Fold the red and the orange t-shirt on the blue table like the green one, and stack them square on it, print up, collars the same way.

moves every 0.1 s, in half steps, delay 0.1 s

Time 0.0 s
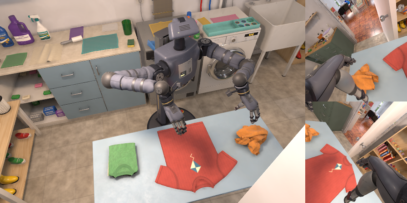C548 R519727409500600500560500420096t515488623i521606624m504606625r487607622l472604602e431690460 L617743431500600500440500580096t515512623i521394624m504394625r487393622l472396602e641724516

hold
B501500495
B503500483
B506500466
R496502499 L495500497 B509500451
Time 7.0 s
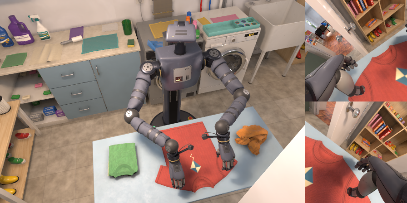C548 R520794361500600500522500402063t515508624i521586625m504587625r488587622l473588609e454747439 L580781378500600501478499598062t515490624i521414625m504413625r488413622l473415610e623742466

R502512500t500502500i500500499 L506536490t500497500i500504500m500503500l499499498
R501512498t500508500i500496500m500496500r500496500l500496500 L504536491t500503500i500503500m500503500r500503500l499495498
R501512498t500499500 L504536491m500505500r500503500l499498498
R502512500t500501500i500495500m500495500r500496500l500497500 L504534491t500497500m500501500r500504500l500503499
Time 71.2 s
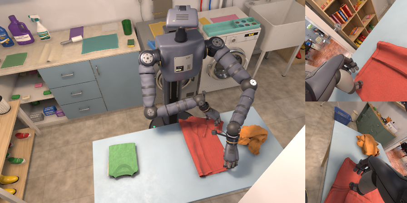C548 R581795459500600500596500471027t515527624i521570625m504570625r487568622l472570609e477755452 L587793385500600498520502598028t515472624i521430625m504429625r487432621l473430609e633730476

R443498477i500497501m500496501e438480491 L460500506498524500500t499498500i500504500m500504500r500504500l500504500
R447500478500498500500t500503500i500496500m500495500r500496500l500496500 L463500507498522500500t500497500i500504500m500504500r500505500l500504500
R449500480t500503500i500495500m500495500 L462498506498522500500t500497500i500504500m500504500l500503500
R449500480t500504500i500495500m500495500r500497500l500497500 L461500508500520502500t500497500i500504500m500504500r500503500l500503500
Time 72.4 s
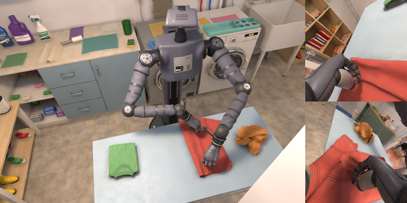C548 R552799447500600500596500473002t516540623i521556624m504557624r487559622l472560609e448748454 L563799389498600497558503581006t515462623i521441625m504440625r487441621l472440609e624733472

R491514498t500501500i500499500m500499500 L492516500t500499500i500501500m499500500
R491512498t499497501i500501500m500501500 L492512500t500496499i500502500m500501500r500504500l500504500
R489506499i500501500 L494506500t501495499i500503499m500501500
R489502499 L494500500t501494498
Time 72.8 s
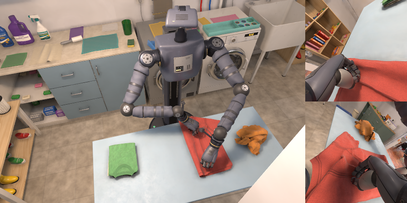C548 R550802447500600500596500473003t515538624i521556625m504557625r487559622l472560609e446749456 L561802389498600497558503581000t515458622i521444624m504442624r487442621l472441609e622734472

R489500499 L491498498t500497499r500502500
R489500499 L489498499t500499500i500502500l500501500
R489500497 L489500499t499509503i500498501m500499501r500496500l500496500
R487500497 L489500497i500498501
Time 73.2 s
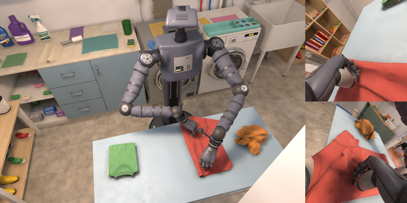C548 R547802446500600500596500473006t515536624i521558625m504558625r487559622l472560609e443748457 L559802388498600497558503581000t515456622i521444624m504443624r487446621l472444609e620735471

R487498497 L487500497t500507502i500498501
R487498497 L487500497
R484500496 L487500499
R484500496 L487500499
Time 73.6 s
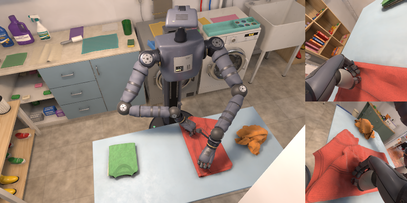C548 R544802446500600500596500473006t515536624i521558625m504558625r487559622l472560609e441747457 L557802388498600497558503581006t515464624i521442625m504442625r487442621l472440609e618735470

R485500498 L487500497
R485500498 L486500495
R483500498 L484498496
R483500496 L483498498
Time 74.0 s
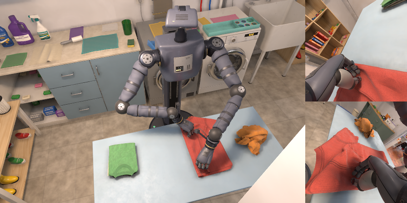C548 R540802445500600500596500473006t515536624i521558625m504558625r487559622l472560609e437745458 L554802387498600497558503581007t515464624i521442625m504442625r487442621l472440609e615735469

R483500496 L483500498
R483500496 L485500498
R489500499 L489500499
hold
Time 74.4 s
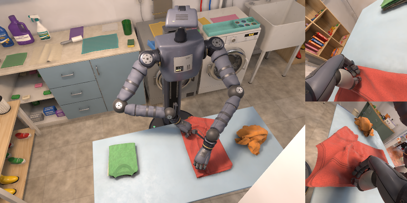C548 R537802444500600500596500473006t515536624i521558625m504558625r487559622l472560609e435743459 L550802387498600497558503581007t515464624i521442625m504442625r487442621l472440609e613735468

hold
hold
hold
R503490503 L500500500
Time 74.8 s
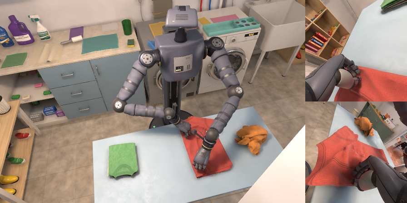C548 R537802444500600500596500473006t515536624i521558625m504558625r487559622l472560609e434743459 L550802386498600497558503581007t515464624i521442625m504442625r487442621l472440609e613735468

R504482509
R510482514e504494493 L500502500
R511488518
R517494525
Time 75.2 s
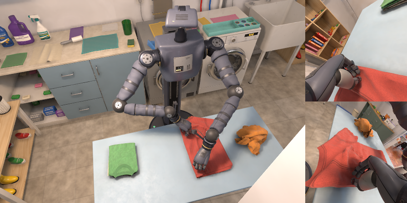C548 R538800446500600500596500473006t515536624i521558625m504558625r487559622l472560609e435743459 L550802386498600497558503581007t515464624i521442625m504442625r487442621l472440609e612735468

R520498530
R521502532 L500500500
R518504529 L500502500
R511508520
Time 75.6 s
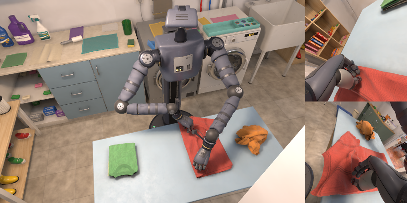C548 R541799451500600500596500473006t515536624i521558625m504558625r487559622l472560609e438745459 L550803386498600497558503581007t515464624i521442625m504442625r487442621l472440609e612735468

R505514511
R501518504
R500516502
R499510502
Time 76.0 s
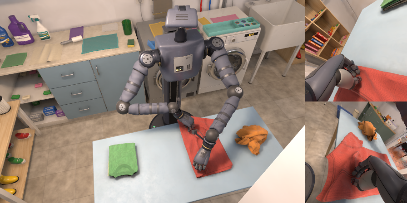C548 R543802454500600500596500473006t515536624i521558625m504558625r487559622l472560609e439748460 L550803386498600497558503581006t515464624i521442625m504442625r487442621l472440609e612735468

hold
R496502501 L498500500
R496500501
R494500500 L496500499
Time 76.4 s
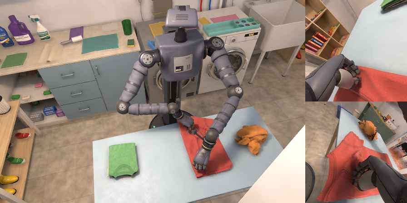C548 R543803455500600500596500473006t515536624i521558625m504558625r487559622l472560609e439748460 L550803386498600497558503581007t515464624i521442625m504442625r487442621l472440609e612735468

R492500500 L496500499
R491500498 L494500500
R489500499 L494500500
R489500497 L493500498
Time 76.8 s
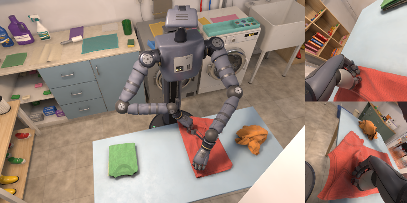C548 R541803455500600500596500473006t515536624i521558625m504558625r487559622l472560609e438748461 L549803386498600497558503581006t515464624i521442625m504442625r487442621l472440609e611736468

R487500497 L493502498
R485500498 L491500498
R483500498 L491500498
R483500496 L491500498
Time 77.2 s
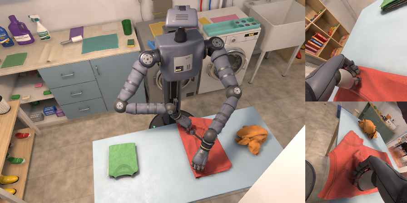C548 R538803454500600500596500473006t515536624i521558625m504558625r487559622l472560609e435746462 L547803386498600497558503581006t515464624i521442625m504442625r487442621l472440609e610736468

R480500495 L491500498
R480500495 L489500499
R481500497 L491500498
R487500499 L494500500
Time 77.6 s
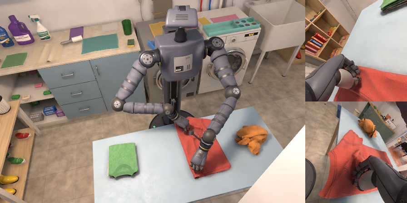C548 R534803453500600500596500473006t515536624i521558625m504558625r487559622l472560609e430743463 L545803385498600497558503581006t515464624i521442625m504442625r487442621l472440609e607736467

hold
hold
hold
R500492500 L505484503i500499500
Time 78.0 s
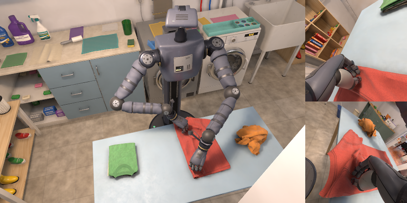C548 R533803453500600500596500473006t515536624i521558625m504558625r487559622l472560609e430743464 L545803385498600497558503581006t515464624i521442625m504442625r487442621l472440609e607736467

R502482500 L508468506
R504478499 L511464510e531480500
R504480499 L512472514e532482502
R504484499 L517478518i500501500
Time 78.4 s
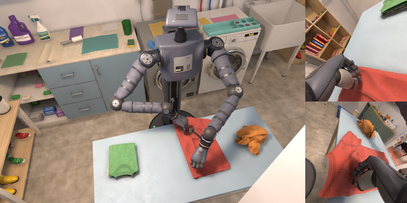C548 R533799453500600500596500473006t515536624i521558625m504558625r487559622l472560609e430742462 L547796387498600497558503581007t515464624i521442625m504442625r487442621l472440609e613732467

R504490499 L523484525
R506496499 L530486536500498500500
R508498498 L538486542500496500500
R512500497 L544488551502494500500
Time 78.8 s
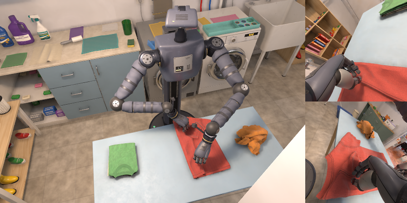C548 R534798452500600500596500473006t515536624i521558625m504558625r487559622l472560609e431742462 L551793393499600497557504582007t515464624i521442625m504442625r487442621l472440609e620732469

R514500498 L550488557502494500500
R516500498 L554490565502492500500
R517500496 L556490566502492500500
R519500495 L557490570504492499500e566486549
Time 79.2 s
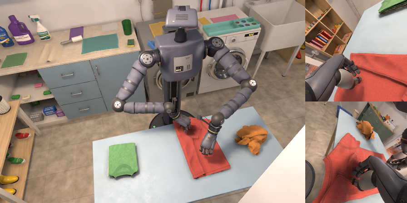C548 R538798452500600500596500473006t515536624i521558625m504558625r487559622l472560609e434744460 L564791408499600497552503585007t515464624i521443625m504442625r487442621l472440609e638731481

R519500495 L556492573504492499500
R519500493 L554494573502490500500
R519500495 L552496573502490500500
R519500495 L549496570504490499500
